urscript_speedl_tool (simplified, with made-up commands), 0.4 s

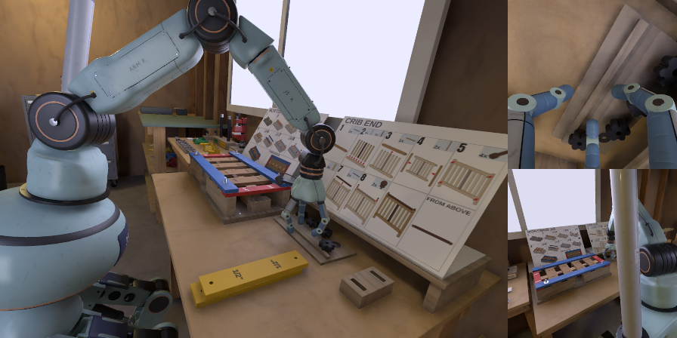R 163 322 569, 0 100 0, 91 0 41, 55, tips 0 -36 146, 31 18 147, -31 18 146. Base. Camera 340, 2 28 96, 100 -8 0

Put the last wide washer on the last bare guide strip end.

speedl(in_tool([-0.001, -0.043, 0.024, 0.00, 0.00, 0.00]), a=5)
rq_move(156)
set_thumb([0.000, 0.000, 0.000])
set_index([0.000, 0.000, 0.000])
set_middle([0.000, 0.000, 0.000])
set_base([0.000, 0.000, 0.000])
